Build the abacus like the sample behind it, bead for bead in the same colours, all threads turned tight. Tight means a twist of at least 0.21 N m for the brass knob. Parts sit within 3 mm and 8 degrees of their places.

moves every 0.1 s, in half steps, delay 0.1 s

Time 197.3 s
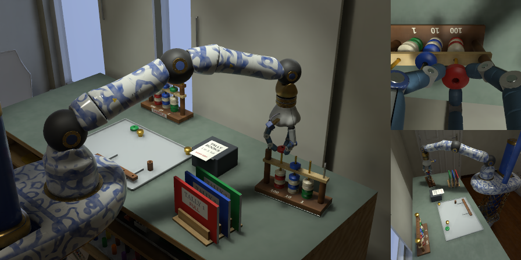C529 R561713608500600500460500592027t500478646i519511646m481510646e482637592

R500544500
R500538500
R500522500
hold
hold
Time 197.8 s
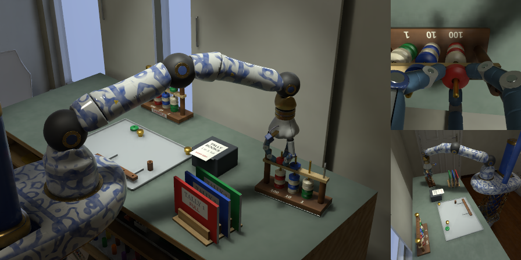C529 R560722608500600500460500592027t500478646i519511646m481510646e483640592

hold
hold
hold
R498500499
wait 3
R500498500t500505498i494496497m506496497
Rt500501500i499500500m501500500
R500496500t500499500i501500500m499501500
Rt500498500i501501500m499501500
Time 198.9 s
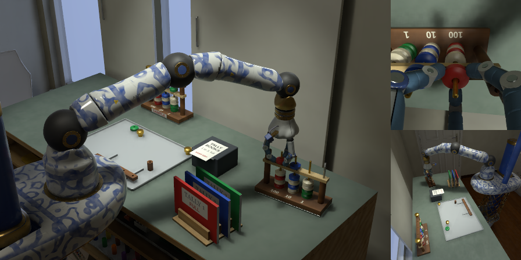C529 R560722608500600500460500592029t500477646i520511646m481511646e482640592

R500496500t500498500i502501500m498501500
R500494500t500497500i502501500m498501500
R500474500t500492500i508504500m492505500
R500452500t500490500i509505500m491506500
R498428499i508505500m492505500
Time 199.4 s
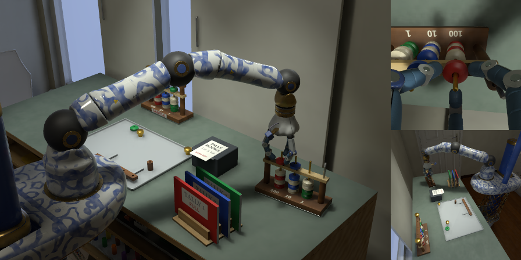C529 R560718608500600500460500592041t500471646i524514646m476514646e482639592

R496420503
R481430515502496501500
R460452531502494501500
R437476552500490500500e448444537
R419494570499488502500
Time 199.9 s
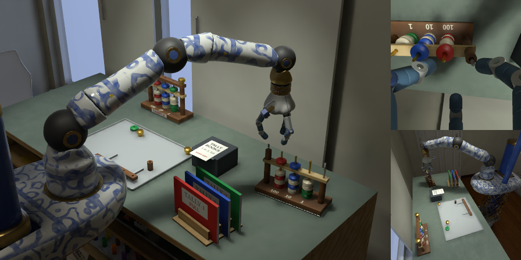C529 R555702612500600501457500591055t500465646i531518646m470518646e477629592

R404504580499484502500
R398510583500482500500
R397514585500480500500
R397518585499480502500
R398520586499478502500e441480536
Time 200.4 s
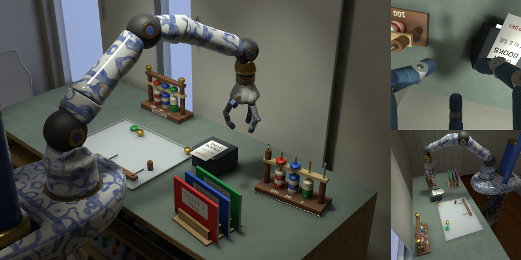C529 R528705635500600500442500582055t500465646i531518646m470518646e457614604

R399522584500476500500e443486537
R399524584500476500500
R400524582499476502500
R400526582499476502500
R399528584500474500500
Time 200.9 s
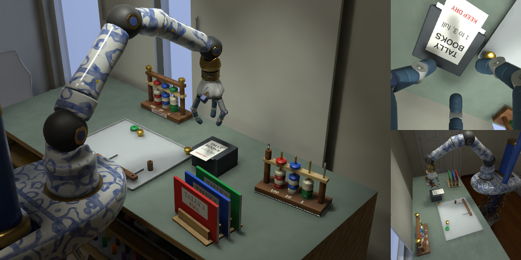C529 R502711658500600500426500567055t500465646i531518646m470518646e444612613

R400528582500476500500
R400528582502476501500e455518537
R399530584502476501500
R399530584500476500500
R400532582500476500500
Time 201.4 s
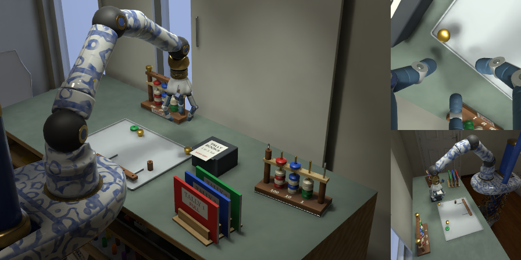C529 R476719680500600500413501550055t500465646i531518646m470518646e432617623

R400534582502478501500
R400534582502478501500
R400534582502480501500
R403536581502482501500e456562542
R404538580502484501500
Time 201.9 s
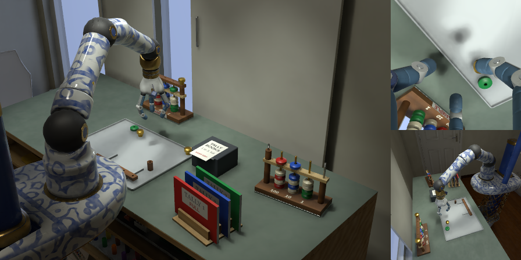C529 R450728701500600500405500533055t500465646i531518646m470518646e423630633

R412542573502486501500
R428544561500490500500
R456544540
R479542518502498501500
R495526504
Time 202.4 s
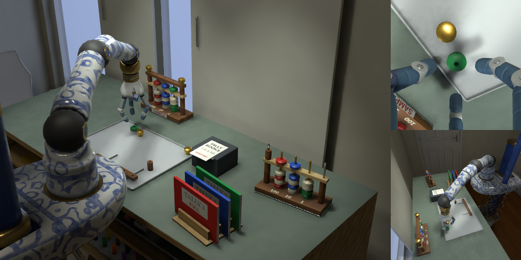C529 R435739714500600499403500525055t500465646i531518646m470518646e417648640

hold
hold
hold
hold
R503518499t500502500i498499500m502499500
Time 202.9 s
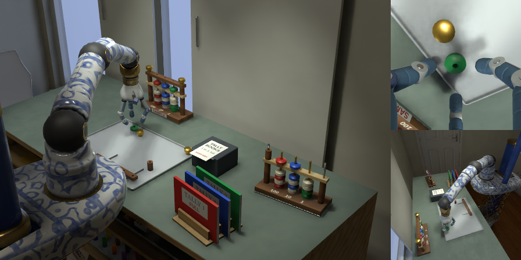C529 R435740715500600500403500525055t500465646i531518646m470518646e417648640

R503538499t500504500i496498500m504498500
R503546499
R500540500t500504500i496498500m504498500
R500524500t500504500i496498500m504498500
Rt500504500i496498500m504498500
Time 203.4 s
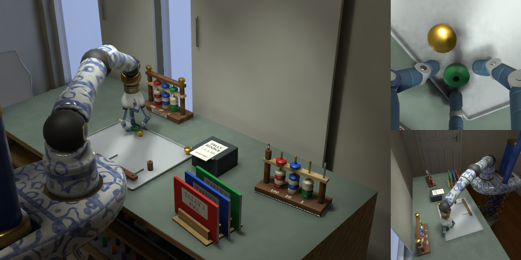C529 R435749715500600500403500525044t500470646i526515646m474515646e418655641

Rt500504500i496498500m504497500
Rt500504500i496498500m504497500
Rt500504500i496498500m504497500
Rt500504500i496497500m504498500
Rt500504500i496497500m504498500
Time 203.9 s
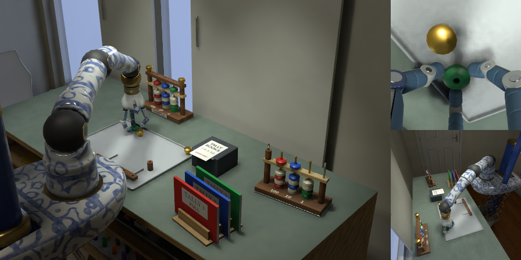C529 R435749714500600500403500525031t500476646i521512646m480511647e418655641

Rt500504500i496497500m504498500
Rt500502499i497498498m504498498
Rt500506498i491495496m509495496
R501496498t500510496i486492493m513492493
R504478497
R512458491501502498500t500509496
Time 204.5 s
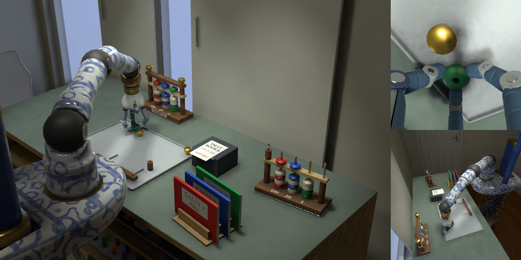C529 R435749714500600500403500525028t500478646i519511646m482510646e418654641

R537450470501506498500m513494494
R564450450500512500500
R586450435499516502500
R597450427500520500500e532424467
R599452424498524499500
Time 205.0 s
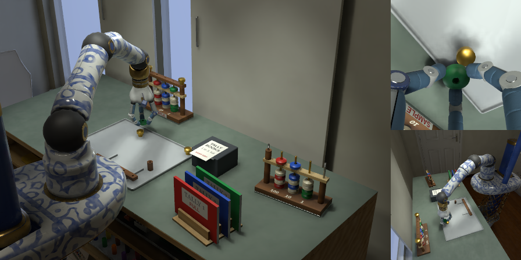C529 R449736704500600501406499534027t500478646i519511646m482510646e424633635

R600454422498526499500
R601456423497528501500
R600456422499528502500
R600458422498530499500
R599458424498532499500e533470468
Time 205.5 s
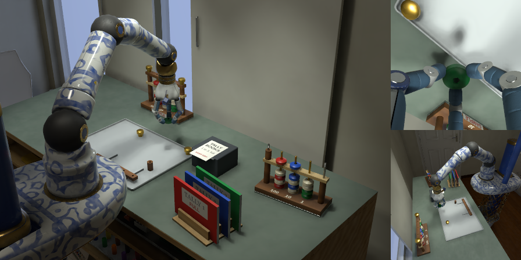C529 R475725683500600501417499555027t500478646i519511646m482510646e435620624

R600460425498532499500e534478471
R601460423500530500500e540482469
R602462421500530500500
R602462421500530500500
R601466423498528499500
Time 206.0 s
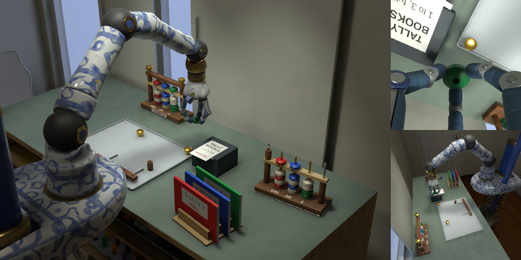C529 R498715665500600501433499575027t500478646i519511646m482510646e442616617

R603466424498528499500
R601468423500526500500
R602470421500522500500e553516474
R592474427500518500500
R581476439500514500500
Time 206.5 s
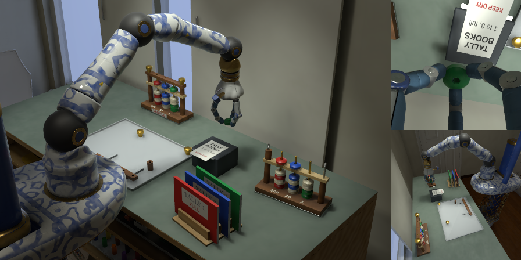C529 R527706642500600500454500589027t500478646i519511646m482510646e458618608

R563482452498510499500
R544486465
R521494482500502500500
hold
hold
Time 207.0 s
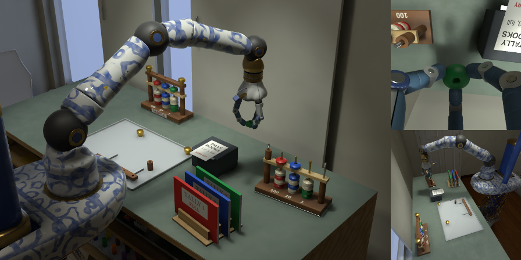C529 R539703633500600500460500592027t500478646i519511646m482510646e465621604

hold
hold
hold
B500495500
B500485500
B500473500
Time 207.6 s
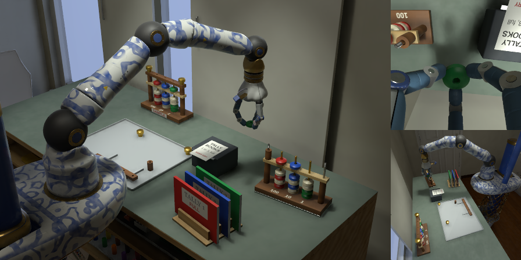C529 R539703633500600500460500592027t500478646i519511646m482510646e466621603

R504500497 B500463500
Rt500509496m512495495 B500454500
B500448500
B500445500
B500444501
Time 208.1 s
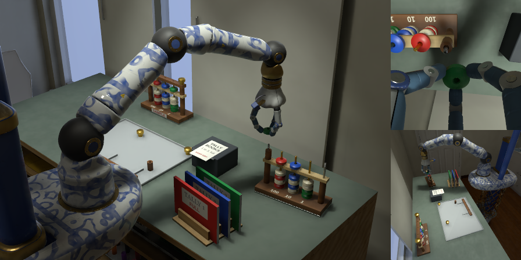C529 R556703617500600500460500592027t500478646i519511646m482510646e483621586

B500444501
B500448500
B499453500
B499462500
B500471500
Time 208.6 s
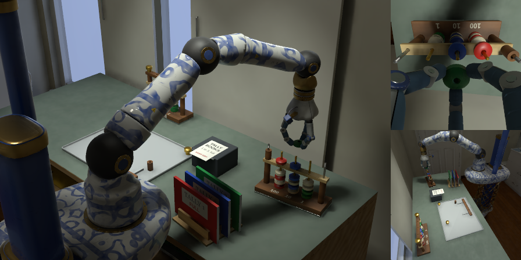C529 R575703598500600500460500592027t500478646i519511646m482510646e502621568

B500482500
hold
hold
hold
hold
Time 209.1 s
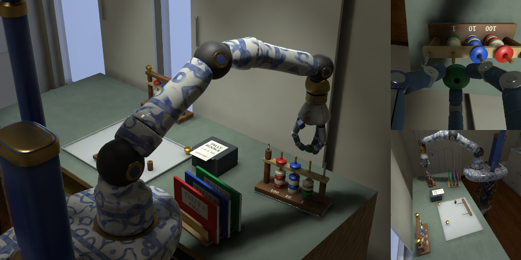C529 R579703594500600500460500592027t500478646i519511646m482510646e505621565

hold
hold
R500502500
R504514497
R506526494
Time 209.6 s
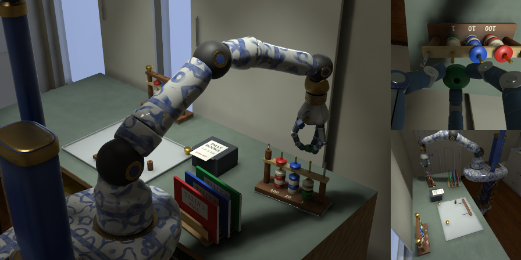C529 R579703594500600500460500592027t500478646i519511646m482510646e505622565

R506522494
R502508496
hold
hold
R500514500
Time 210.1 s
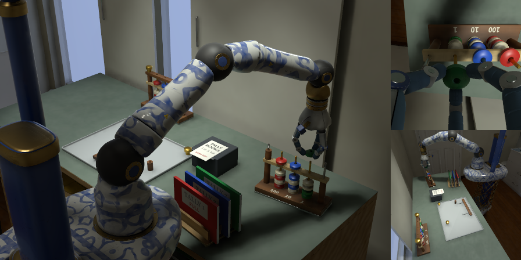C529 R580706593500600500460500592027t500478646i519511646m482510646e506623565

R502526501
R502530501
R501528498
R500534500
R500542500
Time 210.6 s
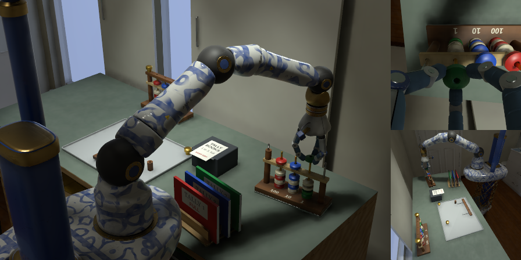C529 R580712593500600500460500592027t500479646i519511646m482510646e507625566

R500544500
R500538500
R500522500
hold
hold
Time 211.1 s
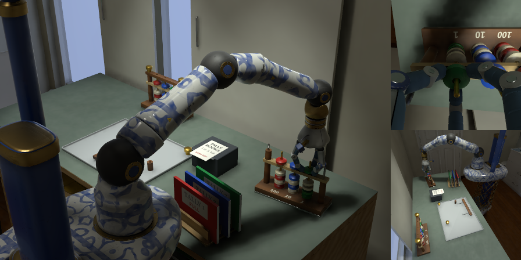C529 R580722593500600500460500592027t500479646i519511646m482510646e509629567

hold
Rt500504498i493496497m507497497
R500498500t500499500i499500500m501500500
R500496500i501501500m499501500
Rt500499500i501501500m499501500
R500496500t500498500i501501500m498501500
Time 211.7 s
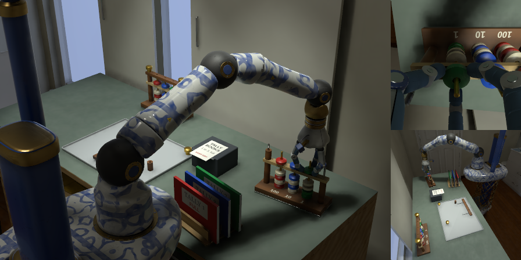C529 R580721593500600500460500592030t500477646i520512647m480511647e509629567

R500492500t500497500i502501500m498501500
R498474499t500497500i503502500m497502500
R498452499m496502500
R500430500t500498500i502501500
R496420503500502500500
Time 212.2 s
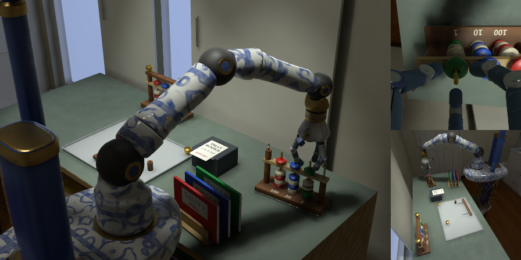C529 R580712593500600500460500592039t500473646i524514647m476513647e507625565

R477430508500504500500i501500500
R452452517500504500500t500499501e456458510
R424472531500506500500
R400486541499508502500
R385494544497510501500
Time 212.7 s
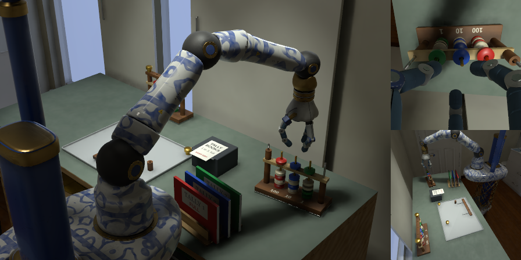C529 R565701599500600501464500593041t500472647i524514647m475514647e494613567

R378498545499512502500
R374506547499514502500
R376514548499514502500e424472513
R380524548499514502500e430482516
R380530548499516502500e434488516
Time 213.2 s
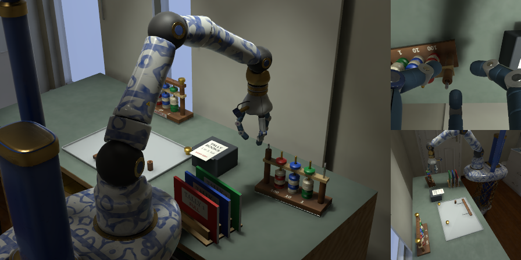C529 R537703611501600500475500597041t500472647i524514647m475514647e478604569

R382536545499516502500
R381538547499516502500
R381542547500516500500
R382542545500516500500
R383544543502514501500e441514525
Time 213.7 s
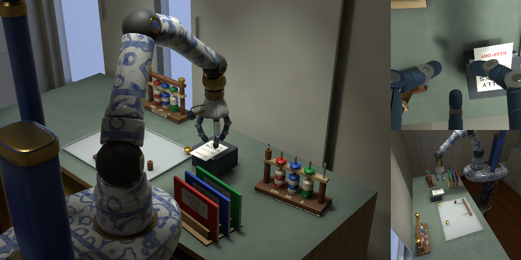C529 R503714624501600500491500600041t500472647i525514647m475514647e459603575

R385546544501514503500
R386546545499514502500
R386546545500514500500
R384548546502512501500
R386550542502510501500
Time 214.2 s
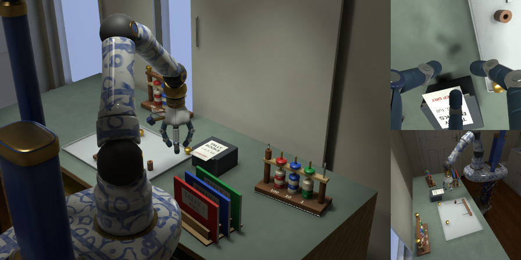C529 R476725635501600499502501600041t500472647i525514647m475514647e446608581

R398552540502508501500e443544526
R416552532500506500500
R448550520
R476542510502502501500
R494526503
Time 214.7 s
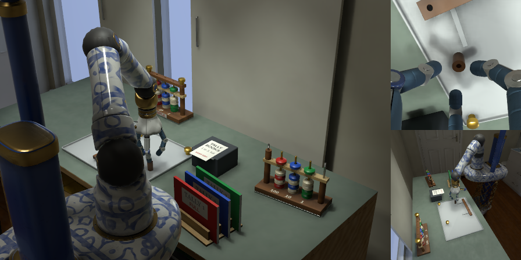C529 R455738643501600499508501600041t500472647i525514647m475514647e434619587

hold
hold
hold
hold
R500514500t500504500i497498500m503499500
R501528503t500506500i495497500m505498500
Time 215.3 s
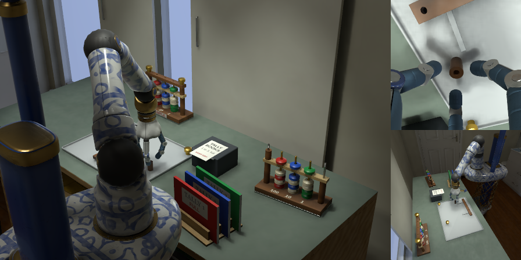C529 R455740644500600500508500600041t500472647i525514647m475514647e434622589

R501534503t500506500
R500530500t500506500i495497500m504497500
R499518497t500506500i495497500m504497500
Rt500506500i495497500m504497500
R500500500t500506500i495497500m505497500
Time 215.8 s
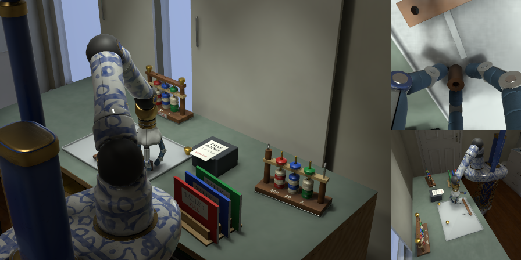C529 R455747644500600500508500600024t500481647i518510647m482510647e434625591

Rt500506500i495497500m505498500
Rt500506500i495497500m505498500
Rt500502499i498498499m502499499
Rt500505497i492495496m507496496
Rt500509494i487493492m512492493
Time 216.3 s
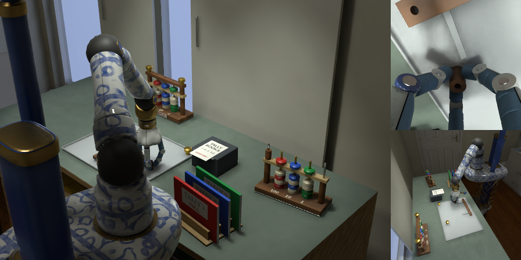C529 R455747644500600500508500600016t500486648i514508648m485509647e434625591

Rt500512494i485492491m514491492
hold
R503496499t500510495
R505478498m514493492
R515456494
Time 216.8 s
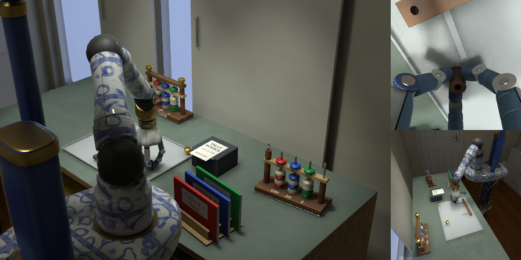C529 R455747644500600500508500600014t500487646i513508647m486508646e435624591

R542442482500496500500
R572438469500494500500
R598438458499492502500e548450471
R607438454497490501500e553454470
R613440452498488499500e557456467
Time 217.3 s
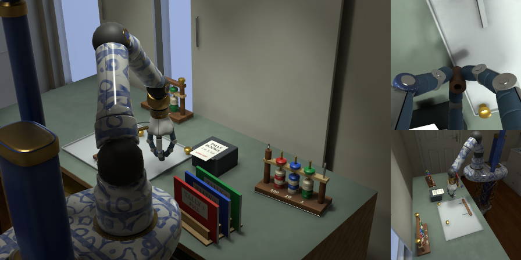C529 R468733638500600501504499600014t500487646i513508647m486508646e442614585

R613442452498488499500e558462468
R615444451500488500500e558468468
R615446451500486500500
R618450451498486499500
R617452452498486499500
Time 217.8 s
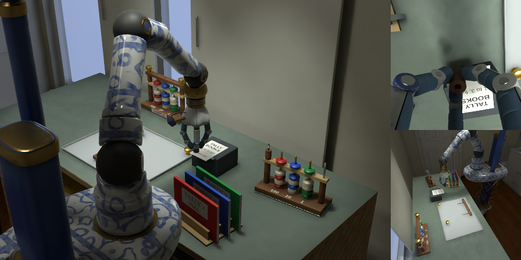C529 R498719625499600501493499600014t500487646i513508647m486508646e457605576

R617454452498484499500
R618454451501484498500
R618456451501486498500e553500481
R619460449500486500500e555508487
R621466450498484499500
